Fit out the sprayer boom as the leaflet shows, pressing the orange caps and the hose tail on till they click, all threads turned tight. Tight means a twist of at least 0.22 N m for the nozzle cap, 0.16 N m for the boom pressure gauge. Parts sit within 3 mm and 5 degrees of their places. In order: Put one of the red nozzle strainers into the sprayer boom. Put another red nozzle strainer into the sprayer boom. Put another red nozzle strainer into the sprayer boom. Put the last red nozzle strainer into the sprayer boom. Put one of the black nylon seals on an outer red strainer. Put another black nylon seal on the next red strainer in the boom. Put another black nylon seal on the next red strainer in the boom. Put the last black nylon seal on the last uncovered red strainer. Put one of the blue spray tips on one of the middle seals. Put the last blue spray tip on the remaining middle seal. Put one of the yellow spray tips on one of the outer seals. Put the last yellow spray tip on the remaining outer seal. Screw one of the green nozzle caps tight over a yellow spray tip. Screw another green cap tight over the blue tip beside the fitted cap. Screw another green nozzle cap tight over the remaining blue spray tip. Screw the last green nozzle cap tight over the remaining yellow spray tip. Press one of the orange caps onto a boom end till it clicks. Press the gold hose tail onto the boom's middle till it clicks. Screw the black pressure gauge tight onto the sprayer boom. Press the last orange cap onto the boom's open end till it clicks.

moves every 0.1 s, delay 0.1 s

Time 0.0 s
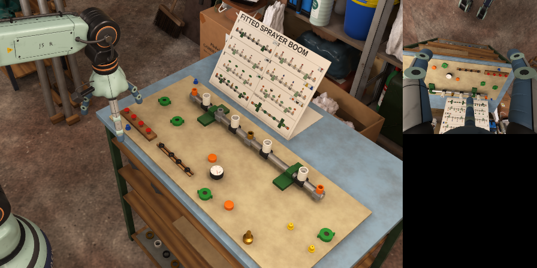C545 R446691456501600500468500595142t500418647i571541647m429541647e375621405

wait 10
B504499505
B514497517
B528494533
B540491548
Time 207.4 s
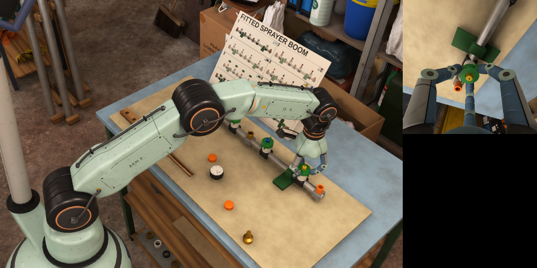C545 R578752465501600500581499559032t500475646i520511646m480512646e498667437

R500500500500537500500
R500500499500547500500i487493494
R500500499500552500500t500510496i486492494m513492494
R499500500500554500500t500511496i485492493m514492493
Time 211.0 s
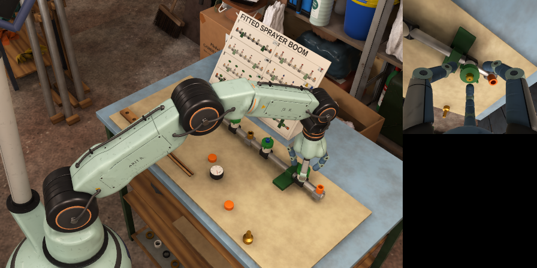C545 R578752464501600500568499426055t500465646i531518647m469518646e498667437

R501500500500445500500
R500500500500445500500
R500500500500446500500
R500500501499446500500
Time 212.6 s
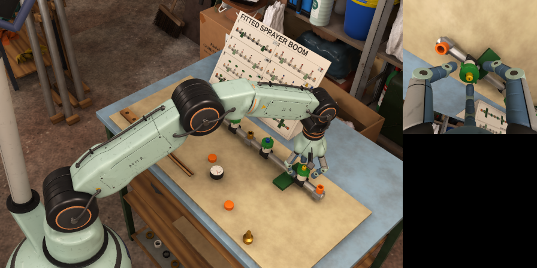C545 R578752465501600500418500557055t500465646i531518647m469518646e498667437

R500500500500482499500
R500500500500494500500t500504500i496498500m504498500
Rt500504500i496498500m504497500
R500500500t500504500i496497500m504497500
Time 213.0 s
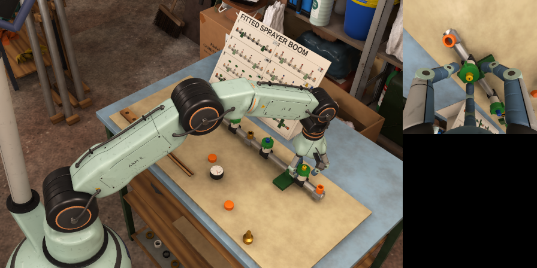C545 R578752465501600500407501537047t500469646i527516646m473516646e498667437

Rt500504500i496497500m504498500
Rt500504500i496498500m504498500
Rt500504500i496498500m500501500
Rt500499500i496498500m499500500
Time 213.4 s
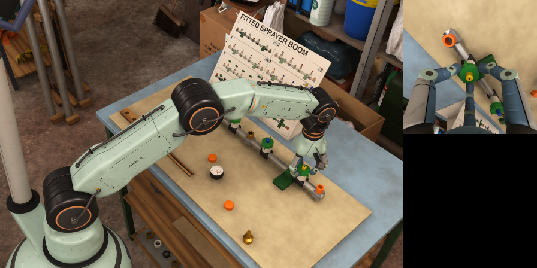C545 R578752465501600500407501537038t500474646i522513647m476514647e498667437

Rt500503499i496498498m505497498
Rt500510496i488493494m515491494
Rt500515494i484490491m520489491
R500500500500502500500m517492493
R500499500500512500500i484490492m514495494
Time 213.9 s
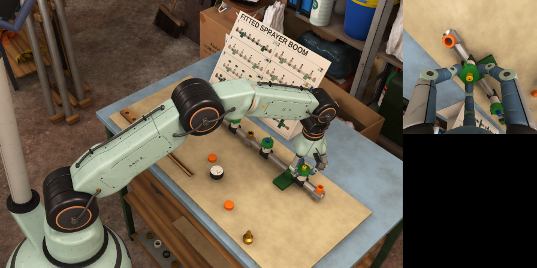C545 R578753465501600500407501537032t500475646i521512646m480510645e498667437

R500499500500523500500
R500499500500537500500
R500499500500547500500t500512495
R500499500500551500500t500513495i482490492m514493494
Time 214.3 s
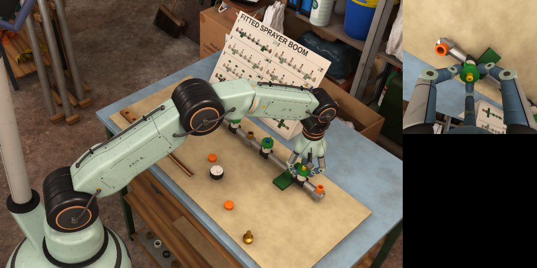C545 R578753465501600500431501572032t500475646i521511646m480511645e498667437

R500499500500552500500t500515494i480489490m517492492
R500499500500552500500t500517493i478488488m519490491
R500499500500552500500t500518492i477487487m520490490
R500499500500552500500
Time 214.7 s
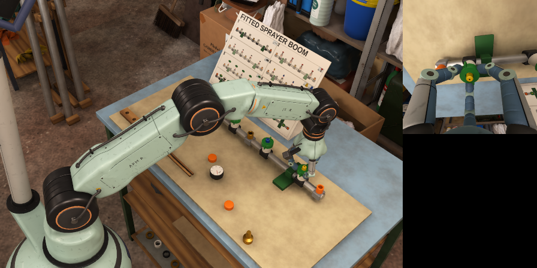C545 R578753465501600500502500600031t500476646i521511646m480511645e498667437

R500499500500552500500
R500499500500552500500
R500499500500553500500
R500499500500552500500
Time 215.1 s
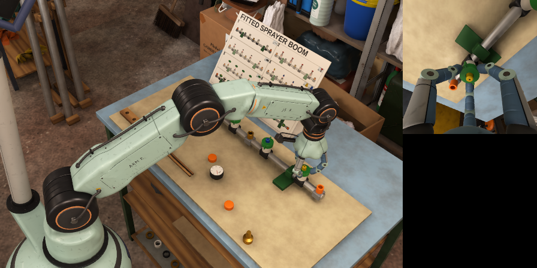C545 R578753464501600500572499569031t500476646i521511646m480511645e498667437

R500499500500552500500
R500499500500552500500
R500499500500552500500
R500499500500552500500
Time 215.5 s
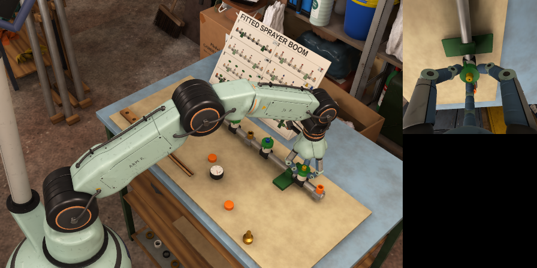C545 R578753464501600500600499498031t500476646i521511646m480511645e498667437

R500499500500552500500
R500499500500552500500
R500499500500553500500
R499499500500552499500
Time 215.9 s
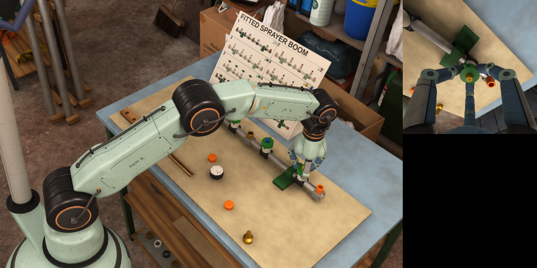C545 R578753464501600499569499428031t500476646i521511646m481511645e499668437

R499499500500552499500
R500499501500552500500t500515493i480488489m516491492
R500499501501551500500t500512495i483491492m511492495
R500499500500544500500t501514494i480491490m513489493
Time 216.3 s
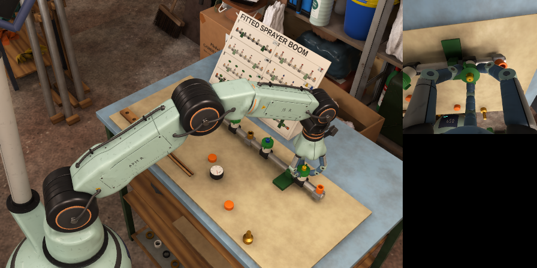C545 R578753464501600500499500400032t500476645i523510646m482513645e498667437

R501499500500536500500t501516493i475491488m513486492
R500500500500527500500t501518492i471493486m514482490
R499499500500519500500t501517492i471496486m513478489
R500499499500511500500t501517492i470498487m511477490
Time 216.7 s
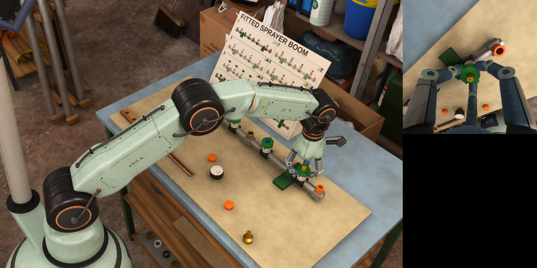C545 R578753464501600500455500410032t500476645i525505646m485517645e498667437

Rt501517492i469499486m510477490
hold
Rt501517492i468500486m510478490
R501499499500501500500t501513495i476496490m511486493
